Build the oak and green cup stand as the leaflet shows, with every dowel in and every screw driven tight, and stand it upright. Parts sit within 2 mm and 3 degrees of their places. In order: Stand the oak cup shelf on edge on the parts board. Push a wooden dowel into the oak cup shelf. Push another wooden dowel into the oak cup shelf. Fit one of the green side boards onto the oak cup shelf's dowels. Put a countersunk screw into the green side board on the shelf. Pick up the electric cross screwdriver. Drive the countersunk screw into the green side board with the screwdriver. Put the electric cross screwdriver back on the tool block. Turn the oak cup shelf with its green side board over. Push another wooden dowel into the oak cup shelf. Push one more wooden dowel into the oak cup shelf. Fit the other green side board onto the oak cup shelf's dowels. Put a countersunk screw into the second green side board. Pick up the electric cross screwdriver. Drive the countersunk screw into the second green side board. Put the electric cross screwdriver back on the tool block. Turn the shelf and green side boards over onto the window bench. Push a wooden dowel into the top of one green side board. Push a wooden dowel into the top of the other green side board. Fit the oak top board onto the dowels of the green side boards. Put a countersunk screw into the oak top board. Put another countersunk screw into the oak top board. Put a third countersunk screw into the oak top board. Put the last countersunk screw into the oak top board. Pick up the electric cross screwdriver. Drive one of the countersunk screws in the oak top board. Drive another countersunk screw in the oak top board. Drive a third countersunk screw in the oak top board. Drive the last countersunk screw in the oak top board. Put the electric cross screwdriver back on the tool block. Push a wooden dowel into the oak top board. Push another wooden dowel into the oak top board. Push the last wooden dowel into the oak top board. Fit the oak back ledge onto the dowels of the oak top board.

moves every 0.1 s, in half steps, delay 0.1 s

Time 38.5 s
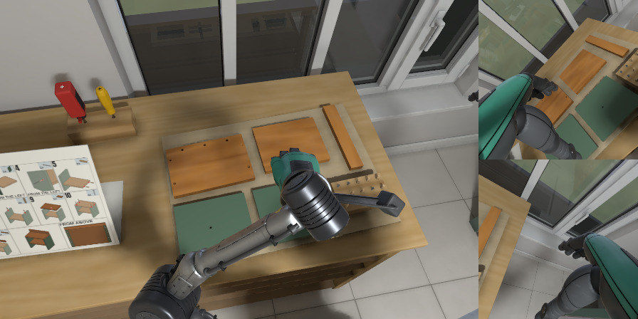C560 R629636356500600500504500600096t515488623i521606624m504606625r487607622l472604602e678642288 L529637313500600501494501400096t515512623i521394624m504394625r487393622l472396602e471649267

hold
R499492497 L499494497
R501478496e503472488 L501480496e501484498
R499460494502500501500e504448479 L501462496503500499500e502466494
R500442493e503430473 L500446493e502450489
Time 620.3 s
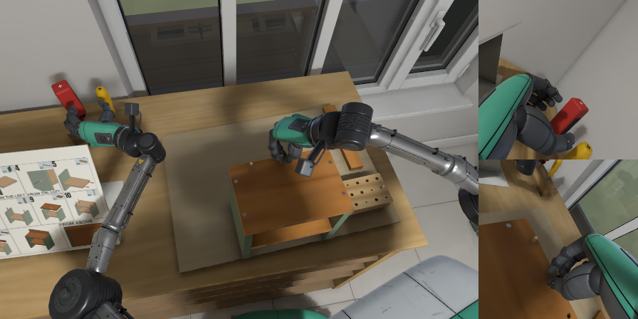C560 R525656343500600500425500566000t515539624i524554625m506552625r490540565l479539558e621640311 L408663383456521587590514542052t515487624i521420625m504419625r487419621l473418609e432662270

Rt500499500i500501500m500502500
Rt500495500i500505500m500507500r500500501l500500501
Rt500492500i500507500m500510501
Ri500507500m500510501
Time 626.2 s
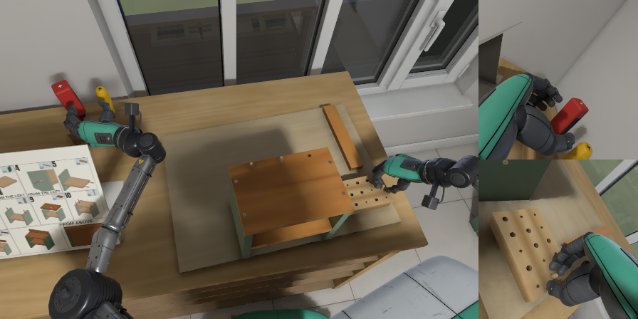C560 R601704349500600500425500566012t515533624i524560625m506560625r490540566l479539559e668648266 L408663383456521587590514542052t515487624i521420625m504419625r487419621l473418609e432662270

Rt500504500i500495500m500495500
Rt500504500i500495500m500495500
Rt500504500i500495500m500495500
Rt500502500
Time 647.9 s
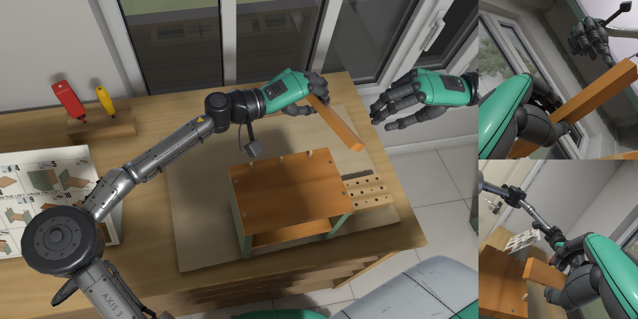C560 R570623344438579497421438498029t515524625i524569626m506567626r490540566l478539559e652650291 L544635361572565526442576471012t515468624i521440625m504441625r488442621l473444609e437620283

R537504520500502478500t500504500i500497500 L490494489502456494500
R530502517500502478500t500502499i500497499m500496499 L487494487499456497500
R521504516500504478500t500501500i500499500m500499500 L487494487497456498500
R511506512500504481500m500500499 L485496486493456500500
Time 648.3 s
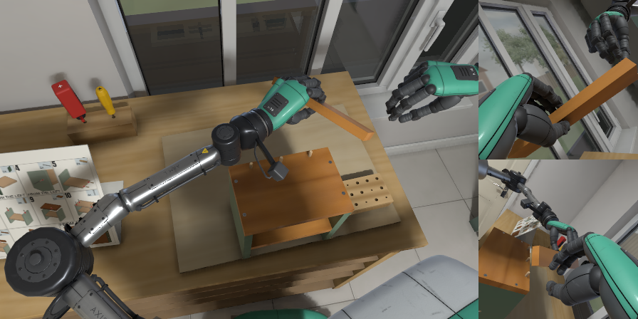C560 R578624349451587498413451499015t515531624i524561626m506562626r490540566l478539559e651645293 L542633360563561549457579456012t515468624i521440625m504441625r488442621l473444609e431626277

R501508510499502483500i500501500 L487500484491454503500
R493508507499502483500 L485502483487454506500
R487508506501502484500 L486504481483454508500
R483508503500502486500 L484504480480456508500
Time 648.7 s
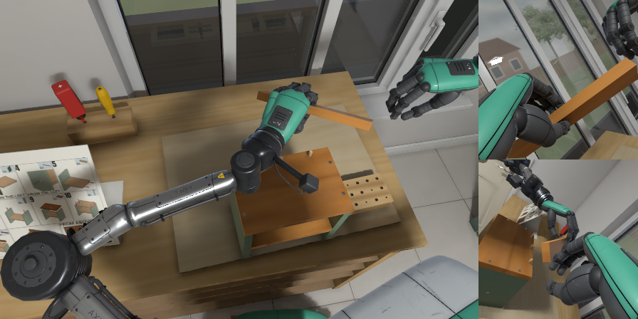C560 R580626351463593499407463502014t515532625i524561625m506561625r490540566l478539559e649641296 L538633358544565562474576440012t515468624i521440625m504441625r488442621l473444609e432625277

R482510502500502486500 L484504480480456508500
R483510503500504486500 L485504483477458509500t498473489r500502499l501501500
R482510502502502487500 L485506483475462510500
R481510504500502486500 L485508483468470508500e531462518
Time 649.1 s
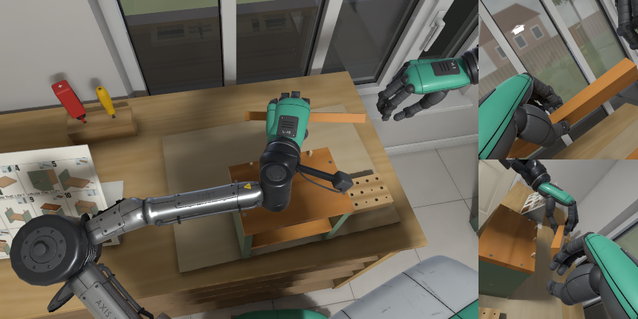C560 R576628352473596499404473503014t515532625i524561625m506561625r490540566l478539559e647639298 L533635354520576562492565424012t515468624i521440625m504441625r488442621l473444609e437618283

R481508504500502486500 L484510485464474507500e529464514
R481508504500502486500 L482510483459480504500e527472510
R483510503500502486500 L482514483456484502500e516486508
R483510503500504486500 L482516483453488503500e513488506
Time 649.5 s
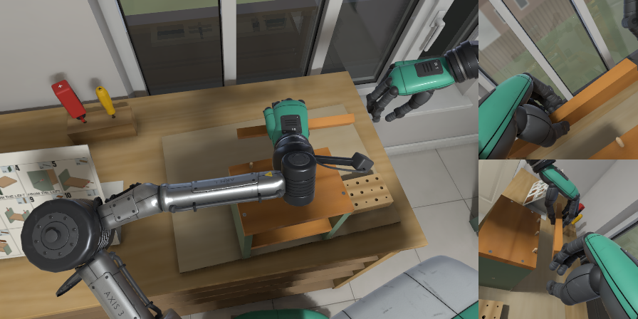C560 R573630353483599499402483504014t515532625i524561625m506561625r490540566l478539559e643637301 L529638350506590544505544410012t515468624i520440625m504441625r487442621l473444609e443612286

R481510504502504487500 L484516485451490501500
R481510504502502487500 L485518486455492499500
R482510502500502486500 L486522488462494499500
R483510503500502486500 L490526493476496501500
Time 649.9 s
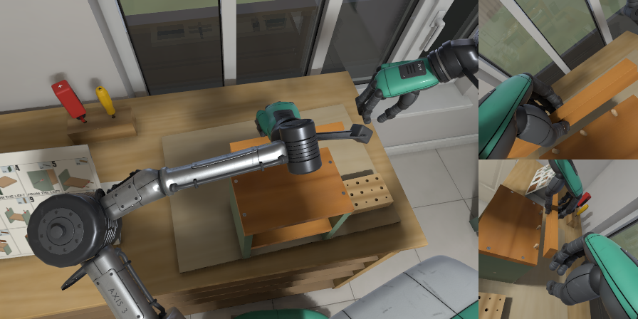C560 R570633354493600500400493507014t515532625i524561625m506561625r490540566l478539559e640635303 L525642345503599512513512402012t515468624i520440625m504441625r487442621l473444609e446611287

R482508505500502486500 L495530497488496500500
R486508503500502488500 L498524499
L498512499500500500500
hold
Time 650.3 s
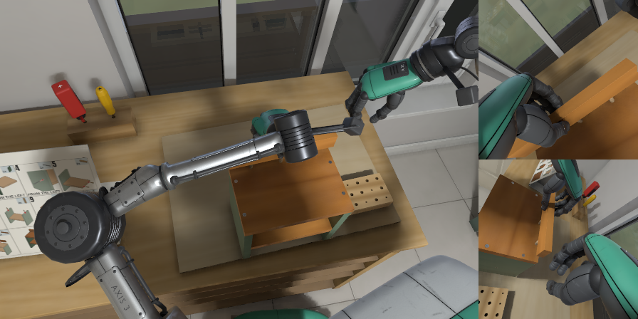C560 R566635355503600500400503508014t515532625i524561625m506562625r490540566l478539559e636633305 L524648344503600500516500401012t515468624i520440625m504441625r487442621l473444609e446613289

R501498498 L501498498
hold
hold
hold
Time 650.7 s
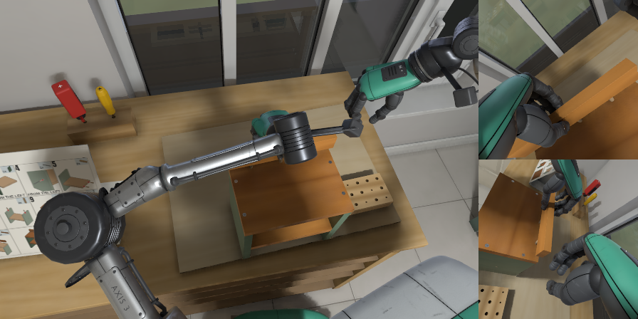C560 R566635355504600500400504508014t515532625i524561625m506561625r490540566l478539559e636633305 L524648344503600501515500401012t515468624i520440625m504441625r487442621l473444609e446613288

R498500499 Li500517493r500501500l500501500
hold
hold
Li498516494r500502499l500502499
L501502498501500503500
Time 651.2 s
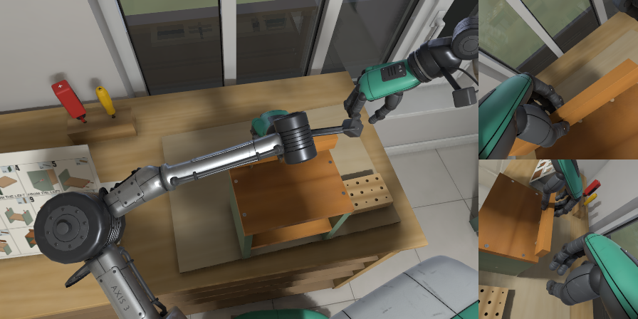C560 R566635354504600500400504508014t515532625i524561625m506561625r490540566l478539559e636633305 L524648344503600501515500401012t515468624i522441625m504441625r487441621l472443610e446613288

L503506499
L503508499501500503500
L503508499
L503508499502500501500
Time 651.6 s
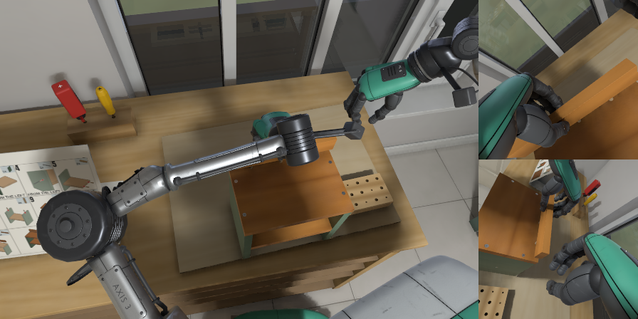C560 R566635355504600500400504508014t515532625i524561625m506561625r490540566l478539559e636633305 L524650344501600501515501401012t515468624i520440625m504441625r487442621l472444609e446613289

L501510498502500501500
L501510498
L500510500
L498512499
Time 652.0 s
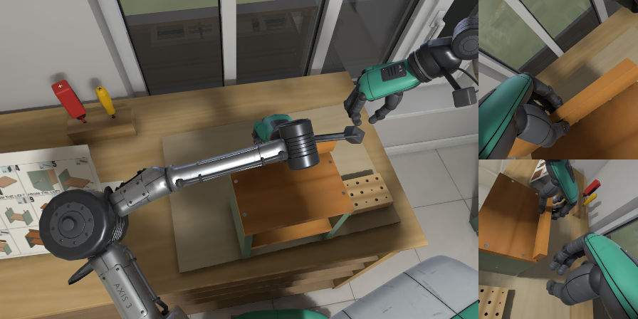C560 R566635355504600500400504508014t515532625i524561625m506561625r490540566l478539559e636633305 L525652344500600502515502401012t515468624i520441625m504441625r487442621l472444609e447614289

L498514499
L498514499
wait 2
Rt500503499i500499500 L498510499t499486496i500509497m500504499r500501500l501501500
Rt500508498i500497499m500498499r500500499l501500499 L500506500t499500500i500501500m500501500r500500501l500500501
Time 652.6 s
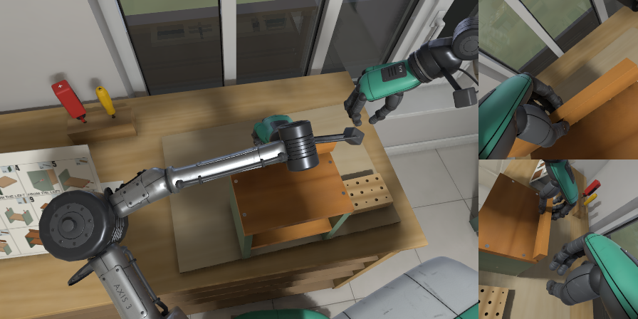C560 R566635354504600500400504508014t515532625i524561625m506562625r490540566l478539559e636633305 L524652344501600502515502401012t515468624i520441625m504441625r487442621l472443609e446614289

Rt500502499i500499500m499500500r500500501l501500500 L500502500t500501500i500499500m500499500r500499500l500499500
Rt500505499i500498500m500498500r500500499l501500499 L500496500t500501500i500498500m500498500r500498500l500498500
Rt500496501i500501501m500500501r500500501l500500501 L498472499500502500500t500501500i500498500m500497500r500497499l500499499e500482493
R497498498 L494450498500510500500t500496500i500501500m500500501r501499500l501495500
